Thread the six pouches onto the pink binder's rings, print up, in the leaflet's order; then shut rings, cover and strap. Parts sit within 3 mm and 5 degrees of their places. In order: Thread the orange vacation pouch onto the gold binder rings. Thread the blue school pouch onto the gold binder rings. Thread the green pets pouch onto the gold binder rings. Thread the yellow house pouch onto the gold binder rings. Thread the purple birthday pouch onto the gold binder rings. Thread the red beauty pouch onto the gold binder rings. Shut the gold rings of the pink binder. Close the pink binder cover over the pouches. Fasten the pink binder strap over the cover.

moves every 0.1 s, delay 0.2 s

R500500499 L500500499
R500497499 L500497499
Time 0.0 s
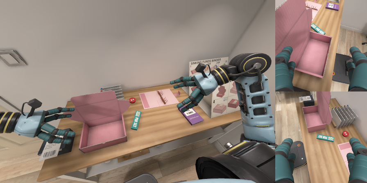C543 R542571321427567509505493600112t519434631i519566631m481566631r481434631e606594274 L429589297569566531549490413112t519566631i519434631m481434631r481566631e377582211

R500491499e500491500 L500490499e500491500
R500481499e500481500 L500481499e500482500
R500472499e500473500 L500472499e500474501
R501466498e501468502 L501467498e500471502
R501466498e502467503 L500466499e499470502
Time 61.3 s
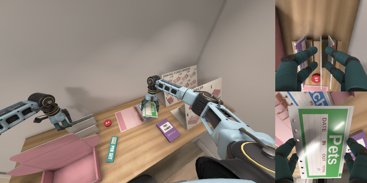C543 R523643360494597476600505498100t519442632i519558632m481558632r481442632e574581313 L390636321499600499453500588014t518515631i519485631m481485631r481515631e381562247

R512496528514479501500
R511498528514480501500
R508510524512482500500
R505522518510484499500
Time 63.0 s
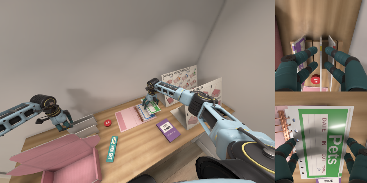C543 R524655374500600500592500540100t519442632i519558632m481558632r481442632e568583314 L390640321500600500452500588014t518515631i519485631m481485631r481515631e381564247

R482515492500500499500 L500511498
R490511495 L501508499
hold
R500503498 L501501499t500494500i500504500m500505500r500495500
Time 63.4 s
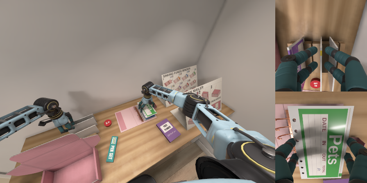C543 R517661371501600499591499541100t519442632i519558632m481558632r481442632e563585314 L390644321500600500452500588014t518515631i519485631m481485631r481515631e382566248

hold
R501502499 Lt500494500i500504500m500505500
R500504499 Lt500494500i500504500m500505500r500495500
R500507499500500501500 Lt500494500i500504500m500505500r500495500
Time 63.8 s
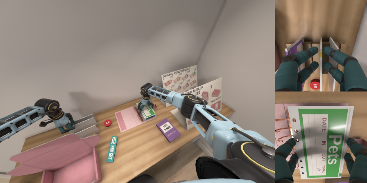C543 R516662371502600499591499541100t519442632i519558632m481558632r481442632e562586314 L390645321500600500452500588005t518510631i519488631m481489631r481511631e382566248

R501510499499500502500 Lt500498499i500504500m500505500r500495500
R501511499499500504500 Lt500496498i500503499m500504498r500497499
R502510499499500504500 Lt500492496i500510495m500512494r500491495
R501508499499500504500 Lt500487494i500517491m500518490r500484491
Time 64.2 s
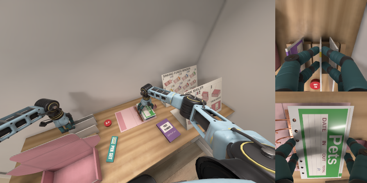C543 R516665371500600499591500541100t519442632i519558632m481558632r481442632e561587314 L390645321500600500452500588001t518507632i519490631m481491632r481508632e382566248

R501504499499500503500 Lt500486493i500518490m500520489r500482490
hold
hold
Li500517491
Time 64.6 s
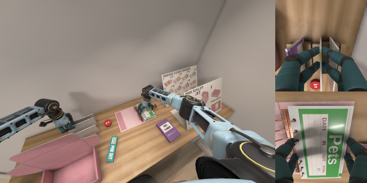C543 R516667371496600497591505541100t519442632i519559632m481558632r481442632e560588313 L390645321500600500452500588000t518506631i519492630m481492631r481507630e382566248

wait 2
Rt500506501i500489502m500490502r500510502 L501494499
Rt500501500i500499500m500499500r500500499 L501487499
Rt500498500i500502500m500502500r500498500 L501475499
R502500499t500496500i500504500m500504500r500496500 L501463499
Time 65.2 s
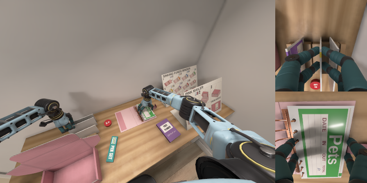C543 R516667371496600497591505541101t519442631i519559632m481559632r481442632e561588313 L390645321500600500452500588000t518506631i519492630m481492631r481507630e381566248

Rt500489498i500511498m500511497r500490498 L500450499e496479497
Rt500489497i500511496m500512495r500490497 L501440500500500499500
R502499499i500507497m500512494 L502436500
R502498500 L507438500501501500500
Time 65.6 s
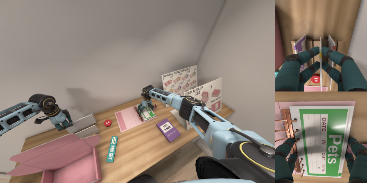C543 R517668371496600497591505541112t519434630i519567631m481566631r481435631e561588313 L390632321500600500452500588000t518506631i519492630m481493631r481507630e380560246

R502494500m500501500 L521453500504504503500
R501489499m500498502 L536470501508507507500
R502480499m500497502 L551487502511510510500
R504471500501500499500 L558496503513512512500
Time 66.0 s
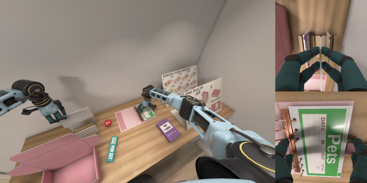C543 R517667372496600497591505541112t519429628i519571628m481574627r481430629e561587313 L393614321499600503454497589000t518506631i519492630m481493631r481507630e379554244

R512459503501501498500m500499500 L558499502514513512500
R521451505502502497500t500505503i500496503m500494503r500504503 L554498501514514512500
R526448504499506498500t500505503 L548495499513514513500e507493513
R525451500496510499500t500502501i500498501m500498501r500502501 L543492498513514513500
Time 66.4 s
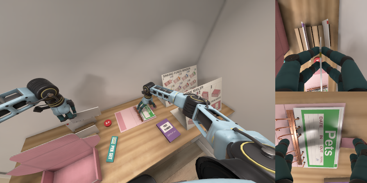C543 R519657372497600498591503540112t519429629i519571628m481571628r481430629e568583314 L411612323486597519468478592000t518506631i519492630m481493631r481507630e380553247

R516465491492515500500t500502500i500497501m500498501r500502501 L540491498512514513500
R506480482489517500500t500501500 L538490498512515513500
R497493475488519499500 L538490498512515514500
R492500472487520499500 L537490498513515514500
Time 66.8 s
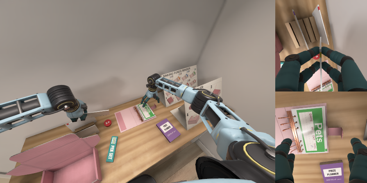C543 R525642372498600495596504529112t519433631i519567631m481567631r481433631e574578314 L425609323476590536488461591000t518506631i519492630m481493631r481507630e383550252

R489503470486520498500 L537491497513514514500
R489504469486521499500 L537490497513514514500
R490504469486520499500 L537490497512514514500
R490504470486520499500 L537490498512514514500
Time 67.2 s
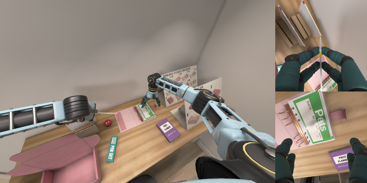C543 R523642363496598481600505506112t519434631i519566631m481566631r481434631e573580314 L437606323470579553510448585000t518506631i519492630m481493631r481507630e388549259

R490504469486520499500 L537491498512514514500e527491525
R490504469486520498500 L536492498512514513500
R490504469486520498500 L530492498511512512500
R490503470486520499500e502513493 L524493498508510509500
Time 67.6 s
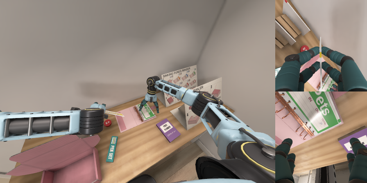C543 R519644353491594467598503482112t519434631i519566631m481566631r481434631e574583312 L449603323467566568532440573000t518506631i519492630m481493631r481507630e397546267

R488501471486520499500 L514496498505506505500
R486498474486520498500
R482492479486520497500
R478485484486520497500
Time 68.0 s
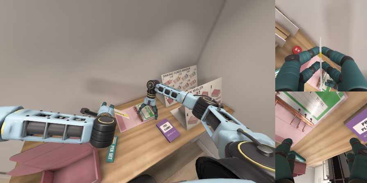C543 R516645343483588456591497460112t519434631i519566631m481566631r481434631e575587310 L457601323469556577546438564000t518506631i519492630m481493631r481507630e402545271

R473478490486520496500 L499500498500500500500
R470471496486519495500 Lt500488495i500518491
R466465501486519495500
R463460504486519494500 L499499499
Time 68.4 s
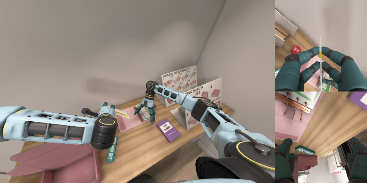C543 R508640338475581447579486441112t519434631i519566631m481566631r481434631e572587311 L457601323469556577546438563000t518506631i519492630m481493631r481507630e402545271

R461458506486519494500
R461457506486519494500
R461457506486519494500
R461457506486519494500
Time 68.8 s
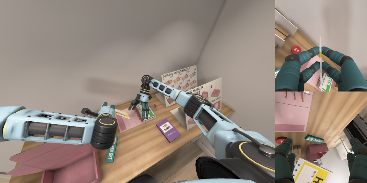C543 R494625340467573440561468428112t519434631i519566631m481566631r481434631e562584315 L457601323469556577546438563000t518506631i519491631m481493631r481507630e402545271

R461457506487519494500
R462458506487518495500
R468464505489515495500
R475472503491512496500
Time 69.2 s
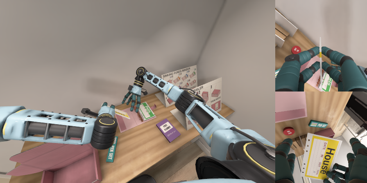C543 R481611342459566437542452423112t519434631i519566631m481566631r481434631e552579317 L457601323469556577546438563000t518506631i519491631m481493631r481507630e402545271

R485483501
hold
hold
R500499499500501501500
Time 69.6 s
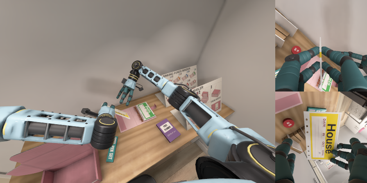C543 R475604344455562436532445423112t519434631i519566631m481566631r481434631e547575318 L457601323469556577546438563000t518506631i519491631m481493631r481507630e403545271

hold
hold
hold
hold
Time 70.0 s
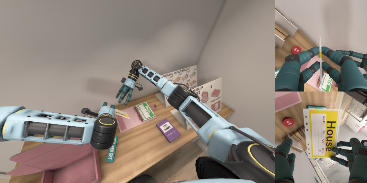C543 R474604344454562437532445423112t519434631i519566631m481566631r481434631e547576318 L457601323469556577546438563000t518506631i519491631m481493631r481507630e402545271

hold
L500500499
hold
L499500499
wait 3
R498503494500499499500
R495507489500499498500
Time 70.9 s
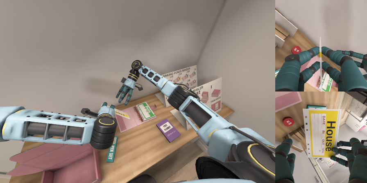C543 R474604344454562437532445423112t519434631i519566631m481566631r481434631e547576318 L457601323469556577546438563000t518506631i519491631m481493631r481507630e402545271

R490514482499499497500
R486519477499499496500
R486520476499498497500
R487518478
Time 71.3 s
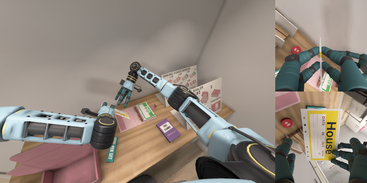C543 R472608340456563436531443424112t519434631i519566631m481566631r481434631e547578317 L457601323469556577546438563000t518506631i519491631m481493631r481507630e402545271

R490515482500499499500
R492512486
R494509489
R496506492
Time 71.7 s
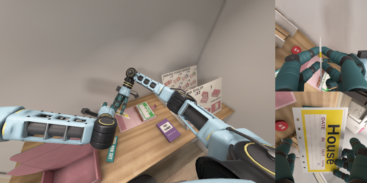C543 R468614334458563435531443424112t519434631i519566631m481566631r481434631e546581316 L457601323469556577546438563000t518506631i519491631m481493631r481507630e402545271

hold
hold
hold
Rt500506500i500494500m500494500r500506500
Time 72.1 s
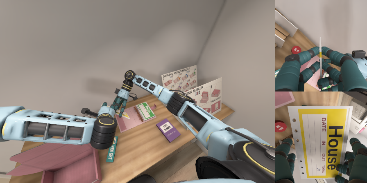C543 R467615332458563435531443424112t519434631i519566631m481566631r481434631e546583316 L457601323469556577546438563000t518506631i519491631m481493631r481507630e402545271

Rt500507501i500495501m500495501r500505501
Rt500506502i500490503m500491503r500509503
Rt500504500i500496500m500496500r500503500
Rt500498499r500502499
Rt500503501i500496501m500496501r500504501
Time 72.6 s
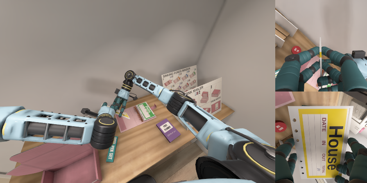C543 R467615332458563435531443424104t519440632i519560632m481560633r481440633e546583316 L457601323469556577546438563000t518506631i519491631m481493631r481507630e402545271

Rt500509502i500487503m500487503r500513503
Rt500514503i500479504m500479504r500521504
hold
hold
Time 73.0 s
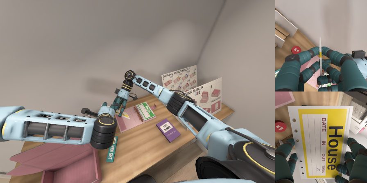C543 R467615332458563435531443424100t519442632i519558632m481558633r481441632e546583316 L457601323469556577546438563000t518506631i519491631m481493631r481507630e402545271

Ri500480503 L501499498t500494497i500510496m500510496r500491496
Lt500501500i500499500m500501500r500501500
Lt500502500i500498500m500498500r500502500
L501498497t500504500i500496500m500496500r500504500
L503494491t500509500i500493500m500493500r500507500
R501498499 L505489484500499500500i500493500m500493500e505489501
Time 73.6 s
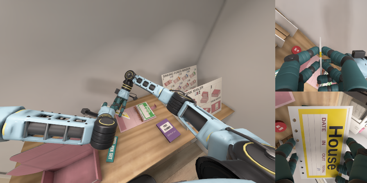C543 R467615332458563435531443424100t519442632i519558632m481558633r481441633e546583316 L457601322469556577546438563005t518509632i519488631m481489631r481510631e402545271

R505492505 L500488482498497498500t500504499i500497500m500497499r500504500e502484497
R511484513500501502500 L492491484495494495500i500501500e495486492
R520477524501501503500 L480499491492490491500i500502500e482495485
R527476529503499504500 L470506498489488488500
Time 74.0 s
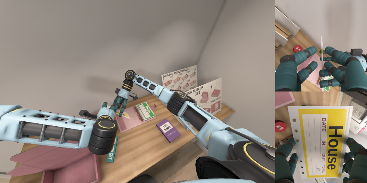C543 R468613334458563435531443424100t519442632i519558632m481558633r481441633e546582316 L457598318469558575543438566015t518515631i519484631m481485631r481515631e402541270

R532489523506495505500 L463511503488486486500
R535506513509490506500 L461513505487485486500
R538524502512485506500 L460513505487485486500e472516474
R540535495513482506500 L461513505488485486500
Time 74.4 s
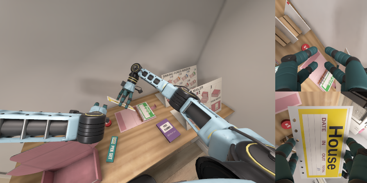C543 R479610342457565437539450423100t519442632i519558632m481558633r481441633e551578318 L445602318468573560521444580013t518515631i519485631m481485630r481515631e393543262

R541540492514481506500 L460513506488486486500
R541542490514481506500 L460513506488486486500
R540542490514481506500 L460513506488485486500
R540542490514480506500 L460513506488485486500
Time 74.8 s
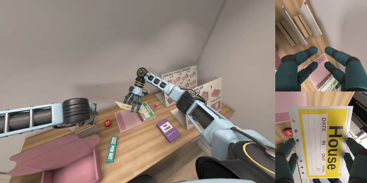C543 R491621341465571439556464425100t519442632i519558632m481558633r481441633e561583316 L433606320472584545501453588013t518515631i519485631m481485630r481515631e385548254

R539542492514480506500 L460513505488485486500
R539540493514480506500 L460513503488486486500
R536535497514480505500 L459513496487486486500
R532528501514480505500 L458514488487486487500
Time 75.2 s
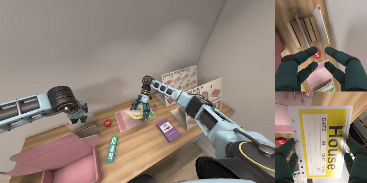C543 R504636338472578444574480436100t519442632i519558632m481558633r481441633e571586312 L420610322480594528479468592013t518515631i519485631m481485630r481515631e381551248

R527520508514480504500 L457515476486486487500
R522513514514480503500 L458517467486487488500
R517506520514480502500 L462522466487489489500
R513500524514480502500 L469529469489491492500
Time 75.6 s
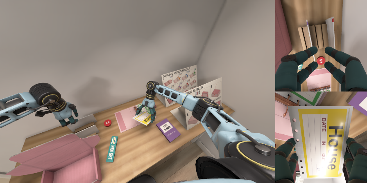C543 R514644340480585452588494453100t519442632i519558632m481558633r481441633e576587310 L406616316492599511461487591013t518515631i519485631m481485630r481515631e377554241

R511497527514479502500 L479538478493494495500e497510491
R511496529514479501500 L489544487496497497500e500512499
R511495529515479501500 L496542494e502511505
R511494530515480501500 L500534497
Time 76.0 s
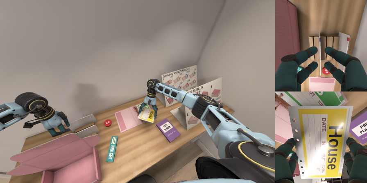C543 R518644349489592462597502474100t519442632i519558632m481558633r481441633e574584312 L398627308499600500453500588013t518515631i519485631m481485630r481515631e375558236

R511494529515479501500 L501520498
R512494529514479501500 L501509499
R511495528514479501500
R511495529514480501500 L500500499
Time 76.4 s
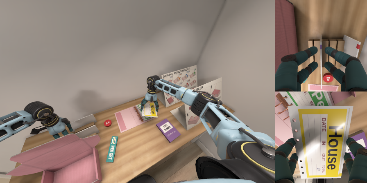C543 R523643361495597477600505502100t519442632i519558632m481558633r481441633e573581313 L398637307500600500453500588013t518515631i519485631m481485630r481515631e376560236

R511496528514480501500
R511498528514480501500
R508510523512481501500
R505522518510484500500
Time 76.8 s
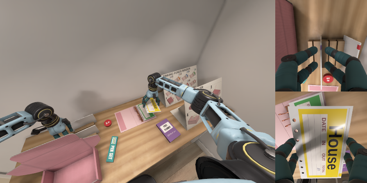C543 R526642370498599490597504523100t519442632i519558632m481558633r481441633e573579314 L397637307500600500453500588013t518515631i519485631m481485630r481515631e376560236

R502530511507488499500
R501529506505491498500
R499520502
hold
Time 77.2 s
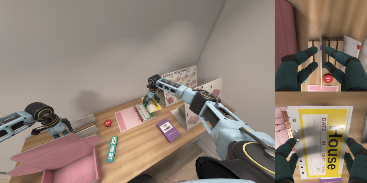C543 R527650375499600499592501539100t519442632i519558632m481558633r481441633e571581314 L397637307500600500453500588013t518515631i519485631m481485630r481515631e376560236

hold
hold
hold
R497503497 L501505499500499500500
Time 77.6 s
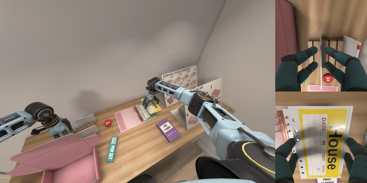C543 R527652376500600500591500541100t519442632i519558632m481558633r481441633e570582314 L397637307500600500453500588013t518515631i519485631m481485630r481515631e376560236

R492506496 L501510499
R484512493 L501515499
R479515491500499500500 L500516499
R476518489 L500516499
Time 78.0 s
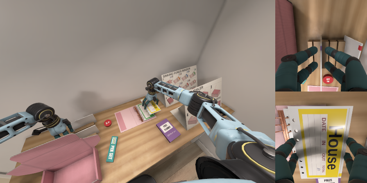C543 R524655374500600500591500541100t519442632i519558632m481558633r481441633e569583314 L398640307500600500452500588013t518515631i519485631m481485630r481515631e376561237

R477518489 L500514499
R482515491 L501511499
R490511495 L501507498
R497506497 L501504499
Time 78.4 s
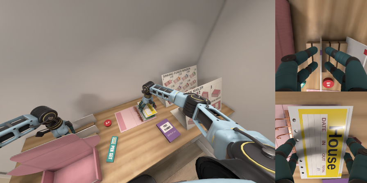C543 R517660372500600500591500541100t519442632i519558632m481558633r481441633e563585314 L398644307500600499452500588013t518515631i519485631m481485630r481515631e377563238

Lt500496500i500505500m500504500r500496500
R501501499
R501502499 Lt500496500i500505500r500496500
R500504499 Lt500496500i500505500m500504500r500495500
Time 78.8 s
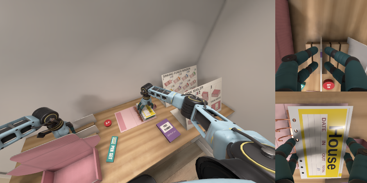C543 R516662371500600500591500541100t519442632i519558632m481558633r481441633e562586314 L398646307500600500452500588008t518512631i519488631m481488630r481513631e377564238

R500507499 Lt500496500i500505500
R500509499500500501500 Lt500496500i500505500m500504500r500495500
R501510499 Lt500501500i500500499m500504500r500498500
R501509499500500502500 Lt500499500i500503499m500501500
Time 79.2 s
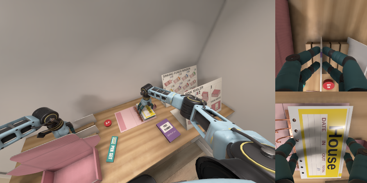C543 R516665371500600499591500541100t519442632i519558632m481558633r481441633e561587314 L398646307500600500452500588001t518509631i519492632m481491631r481509631e377564238

R501507499 Lt500494498i500510496m500507497r500491496
Lt500489495i500517492m500513493r500484492
Lt500487493i500520489m500518490r500481489
Lt500488494m500517491r500482490
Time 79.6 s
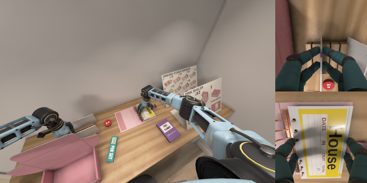C543 R516667372498600499591502542100t519442632i519558632m481558633r481441633e561588313 L398646307500600500452500588000t518508631i519493631m481492630r481508631e377564238

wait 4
L501499499
hold
hold
Rt500506501i500490502m500491502r500510502 L501494499
R501500499t500501500i500501500m500501500r500501500 L501487499
Rt500498500i500502500m500502500r500498500 L501475500
R502500499t500496501i500504501m500504500r500496500 L501463500
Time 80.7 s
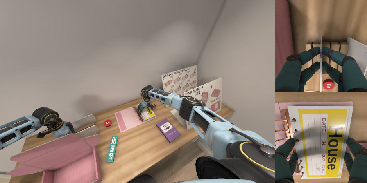C543 R516667371498600499591502541102t519441632i519559632m481559633r481440632e561588313 L398644307500600500452500588000t518507630i519493631m481493630r481507630e377563238

Rt500490497i500509497m500509496r500490496 L501450499
Rt500490496i500510496m500510496r500491496 L501441499
R502499500r500493497 L502436500500500500500
R502498500e498500500 L504438503501501501500e500479500
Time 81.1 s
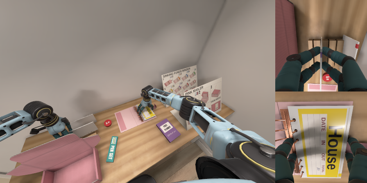C543 R516667371498600499591502542112t519432630i519567631m481567630r481433630e561588313 L398630307500600500452500588000t518507630i519493631m481493630r481507630e375559235

R502495500e500500500 L513452512504504503500
R501490499 L525470522507507507500
R502481499 L535487531511510510500
R504471500 L541496535513512512500
